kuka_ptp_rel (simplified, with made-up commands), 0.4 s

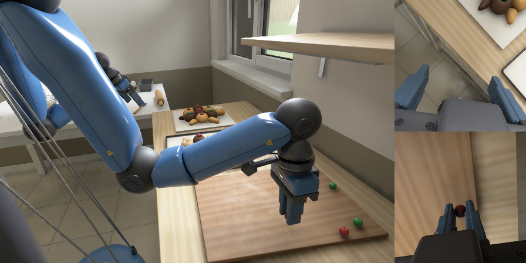R joints 46 14 101 0 -112 -13, 383 -535 81, 4 -4 -100, -55 -83 2, 19. L joints 6 -9 140 0 -100 0, 438 251 173, 52 5 -85, 10 -100 0, 94. Torso joints 680. Base. Camera 12 -675 459, 59 68 -43, 74 -67 -6

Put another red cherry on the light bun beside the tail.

R: PTP_REL {A1 -10.31, A2 -7.07, A3 10.70, A4 0.34, A5 -0.98, A6 10.02}
R: GRIP(17.1)
L: PTP_REL {A1 -0.12, A2 -0.04, A3 0.08, A4 -0.08, A5 -0.01, A6 0.07}
